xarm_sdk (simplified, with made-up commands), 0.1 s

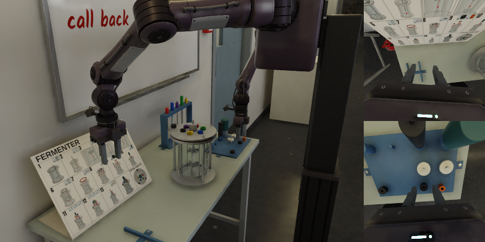R 284 -423 57, 0 0 -100, -6 -100 0, 40. L 537 348 240, 0 0 -100, -29 -96 0, 44. Base. Camera -51 1050 691, 39 -85 -34, -91 -41 -2
right.set_servo_cartesian([284.2, -422.6, 57.1, -179.8, -0.1, -3.4])
right.set_gripper_position(310)
left.set_servo_cartesian([536.6, 347.8, 239.7, -180.0, -0.1, -16.9])
left.set_gripper_position(342)
base.move(0.0, 0.0, 0.0)

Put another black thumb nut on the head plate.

right.set_servo_cartesian([281.1, -421.7, 48.3, -179.8, -0.1, -3.4])
left.set_servo_cartesian([536.5, 347.8, 239.8, -180.1, -0.1, -16.9])
